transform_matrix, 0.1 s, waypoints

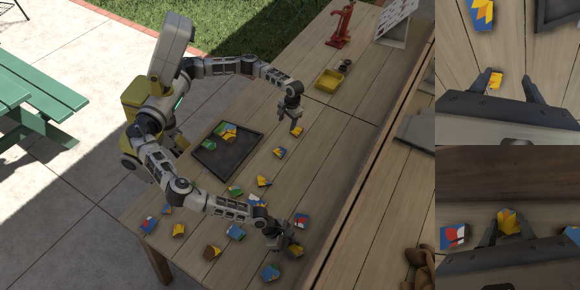R 724 -358 20, 72 -2 -69, -2 -100 0, 42. L 560 199 79, 0 0 -100, -82 58 0, 65. Base. Camera 617 -871 1173, -22 59 -78, 94 35 0
right matrix: 0.693 -0.024 0.720 0.724 -0.014 -1.000 -0.020 -0.358 0.720 0.003 -0.694 0.020; gripper: 0.042
left matrix: -0.578 -0.816 0.000 0.560 -0.816 0.578 -0.004 0.199 0.003 -0.002 -1.000 0.079; gripper: 0.065
base: 0.000 0.000 0.000

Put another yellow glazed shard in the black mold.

right matrix: 0.694 -0.023 0.719 0.667 -0.013 -1.000 -0.018 -0.342 0.720 0.003 -0.694 0.022; gripper: 0.033
left matrix: -0.590 -0.807 -0.001 0.561 -0.807 0.590 -0.004 0.199 0.004 -0.002 -1.000 0.078
